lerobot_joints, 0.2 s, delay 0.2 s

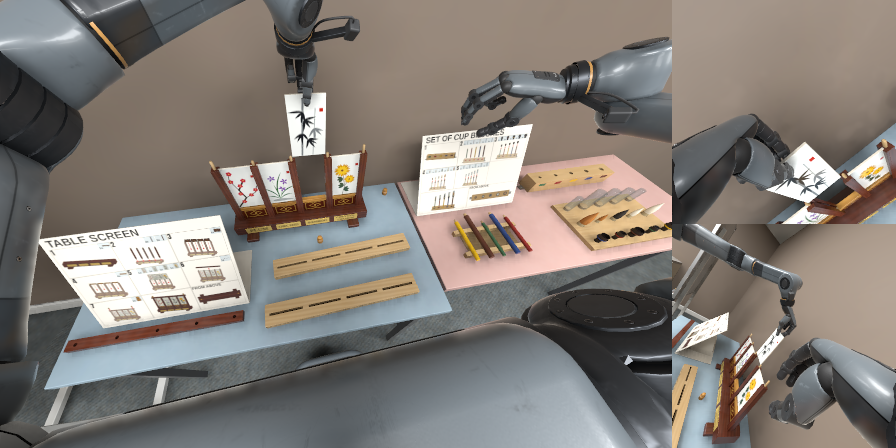R joints 35 115 -59 92 7 66 77, 500 -401 452, 24 43 -87, 44 75 49, 31, tips 17 23 124, 26 70 124, 6 70 124, -13 40 67. L joints 102 32 -72 63 -109 77 -131, 662 -60 465, 3 6 -100, -100 7 -2, 0, tips 17 -41 124, 24 -56 124, 6 -55 124, -14 -43 56. Torso joints 759. Base. Head -12 55. Camera 121 -15 722, 56 -12 -82, -21 -98 0
{"right_j1.pos": 35.5, "right_j2.pos": 114.6, "right_j3.pos": -59.4, "right_j4.pos": 92.4, "right_j5.pos": 6.9, "right_j6.pos": 65.6, "right_j7.pos": 76.6, "right_grip.pos": 32, "right_thumb_x.pos": 16.5, "right_thumb_y.pos": 23.1, "right_thumb_z.pos": 123.6, "right_index_x.pos": 25.6, "right_index_y.pos": 70.1, "right_index_z.pos": 124.4, "right_middle_x.pos": 5.6, "right_middle_y.pos": 70.2, "right_middle_z.pos": 124.5, "right_ring_x.pos": -13.1, "right_ring_y.pos": 40.1, "right_ring_z.pos": 66.8, "left_j1.pos": 101.7, "left_j2.pos": 32.0, "left_j3.pos": -72.3, "left_j4.pos": 62.9, "left_j5.pos": -108.8, "left_j6.pos": 76.7, "left_j7.pos": -131.0, "left_grip.pos": 0, "left_thumb_x.pos": 17.0, "left_thumb_y.pos": -40.6, "left_thumb_z.pos": 123.5, "left_index_x.pos": 24.3, "left_index_y.pos": -56.2, "left_index_z.pos": 124.2, "left_middle_x.pos": 5.6, "left_middle_y.pos": -55.0, "left_middle_z.pos": 124.2, "left_ring_x.pos": -13.6, "left_ring_y.pos": -43.2, "left_ring_z.pos": 56.2, "t1.pos": 758.6, "forward.pos": 0.0, "left.pos": 0.0, "turn_left.pos": 0.0, "pan.pos": -11.9, "tilt.pos": 55.0}

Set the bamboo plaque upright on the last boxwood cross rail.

{"right_j1.pos": 35.5, "right_j2.pos": 114.7, "right_j3.pos": -59.4, "right_j4.pos": 92.5, "right_j5.pos": 7.0, "right_j6.pos": 65.6, "right_j7.pos": 76.5, "right_grip.pos": 32, "right_thumb_x.pos": 16.6, "right_thumb_y.pos": 23.3, "right_thumb_z.pos": 123.5, "right_index_x.pos": 25.8, "right_index_y.pos": 70.5, "right_index_z.pos": 124.5, "right_middle_x.pos": 5.6, "right_middle_y.pos": 70.3, "right_middle_z.pos": 124.4, "right_ring_x.pos": -13.3, "right_ring_y.pos": 40.1, "right_ring_z.pos": 66.6, "left_j1.pos": 101.5, "left_j2.pos": 31.6, "left_j3.pos": -73.0, "left_j4.pos": 63.4, "left_j5.pos": -109.5, "left_j6.pos": 76.5, "left_j7.pos": -130.4, "left_grip.pos": 0, "left_thumb_x.pos": 22.4, "left_thumb_y.pos": -73.3, "left_thumb_z.pos": 106.9, "left_index_x.pos": 23.3, "left_index_y.pos": -40.1, "left_index_z.pos": 116.7, "left_middle_x.pos": 5.6, "left_middle_y.pos": -37.5, "left_middle_z.pos": 114.3, "left_ring_x.pos": -13.5, "left_ring_y.pos": -43.3, "left_ring_z.pos": 56.2, "t1.pos": 758.6, "forward.pos": 0.0, "left.pos": 0.0, "turn_left.pos": 0.0, "pan.pos": -12.0, "tilt.pos": 55.0}
